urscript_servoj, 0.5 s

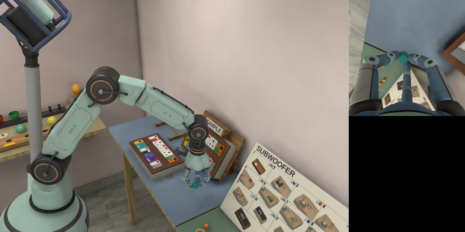R joints 21 22 93 4 55 -30, 465 -185 900, 0 -1 -100, 99 12 0, 16, tips 0 -26 146, 9 6 147, -9 6 146. Torso joints 178. Base. Camera 60 -991 1735, 31 80 -51, 93 -38 -2
servoj([0.3714, 0.3819, 1.6277, 0.0745, 0.9523, -0.5256])
rq_move(227)
set_thumb([0.000, -0.026, 0.146])
set_index([0.009, 0.006, 0.147])
set_middle([-0.009, 0.006, 0.146])
set_torso([0.178])
set_base([0.000, 0.000, 0.0000])

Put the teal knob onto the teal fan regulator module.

servoj([0.1255, 0.1934, 1.8431, 0.0204, 0.9185, -0.2544])
rq_move(253)
set_thumb([0.000, -0.018, 0.143])
set_index([0.006, 0.001, 0.145])
set_middle([-0.007, -0.001, 0.144])
set_base([0.000, 0.000, 0.0002])
